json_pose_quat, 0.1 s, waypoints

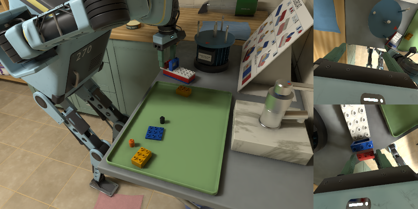R 413 88 56, 0 -2 -100, -30 -95 2, 60. L 482 294 301, 0 0 -100, 0 -100 0, 110. Camera 717 -649 475, -34 69 -63, 91 40 -5
{"right": {"position": [0.413, 0.088, 0.056], "rotation": [0.009, 0.989, -0.150, 0.000], "gripper": 0.060}, "left": {"position": [0.482, 0.294, 0.301], "rotation": [0.000, -1.000, 0.000, 0.000], "gripper": 0.110}}

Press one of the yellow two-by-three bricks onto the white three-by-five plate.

{"right": {"position": [0.414, 0.088, 0.065]}, "left": {"position": [0.483, 0.293, 0.300]}}
